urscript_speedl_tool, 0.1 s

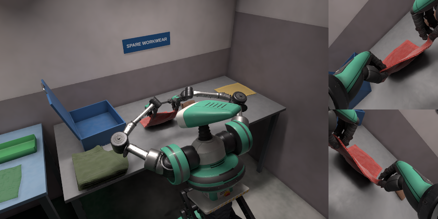R 45 862 1323, -7 99 10, -59 -13 79, 0, tips 17 41 124, 23 54 127, 5 52 124, -13 47 122, -27 48 109. L -110 862 1247, -5 99 12, 32 13 -94, 0, tips 15 -36 125, 22 -51 126, 3 -51 126, -12 -47 122, -28 -49 109. Base. Camera 1003, -2 55 84, 100 4 0

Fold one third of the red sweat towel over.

speedl(in_tool([0.013, -0.102, 0.065, 0.13, -0.03, 0.01]), a=5) # right
rq_move(255) # right
set_thumb([0.000, 0.000, 0.000]) # right
set_index([0.000, 0.000, 0.000]) # right
set_middle([0.000, 0.000, 0.000]) # right
set_ring([0.000, 0.000, 0.000]) # right
set_little([0.000, 0.000, 0.000]) # right
speedl(in_tool([0.014, 0.101, 0.067, -0.12, -0.02, 0.02]), a=5) # left
rq_move(255) # left
set_thumb([0.000, 0.000, 0.000]) # left
set_index([0.000, 0.000, 0.000]) # left
set_middle([0.000, 0.000, 0.000]) # left
set_ring([0.000, 0.000, 0.000]) # left
set_little([0.000, 0.000, 0.000]) # left
set_base([0.000, 0.000, 0.00])
